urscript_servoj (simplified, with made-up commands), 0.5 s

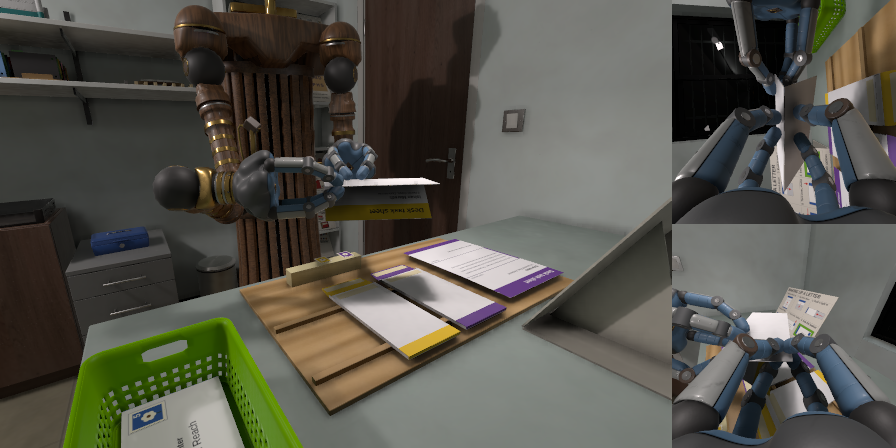R joints -18 23 35 91 76 -90 61, 761 -59 242, 33 94 -1, 70 -25 -67, 3, tips 0 -11 177, 10 0 175, 1 12 177, -10 0 176. L joints -43 -5 20 127 -4 -41 51, 696 9 239, 93 -34 -15, -34 -64 -69, 31, tips 0 32 179, 18 0 179, 0 -19 179, -36 0 179. Torso joints 393. Base. Camera 1309 -275 330, -90 35 -26, 37 93 -2
right: servoj([-0.3159, 0.3958, 0.6128, 1.5822, 1.3278, -1.5753, 1.0671])
right: rq_move(250)
right: set_thumb([0.000, -0.011, 0.177])
right: set_index([0.010, 0.000, 0.175])
right: set_middle([0.001, 0.012, 0.177])
right: set_ring([-0.010, 0.000, 0.176])
left: servoj([-0.7509, -0.0895, 0.3564, 2.2122, -0.0675, -0.7122, 0.8849])
left: rq_move(214)
left: set_thumb([0.000, 0.032, 0.179])
left: set_index([0.018, 0.000, 0.179])
left: set_middle([0.000, -0.019, 0.179])
left: set_ring([-0.036, 0.000, 0.179])
set_torso([0.393])
set_base([0.000, 0.000, 0.0000])

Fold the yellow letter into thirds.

right: rq_move(255)
right: set_thumb([0.001, 0.002, 0.168])
right: set_index([0.000, 0.001, 0.169])
right: set_middle([0.003, 0.003, 0.172])
right: set_ring([0.010, -0.004, 0.162])
left: servoj([-0.7509, -0.0895, 0.3563, 2.2118, -0.0679, -0.7113, 0.8858])
left: rq_move(227)
left: set_index([0.013, 0.000, 0.179])
left: set_middle([0.000, -0.010, 0.178])
left: set_ring([-0.034, 0.000, 0.179])
set_base([0.000, 0.000, -0.0002])
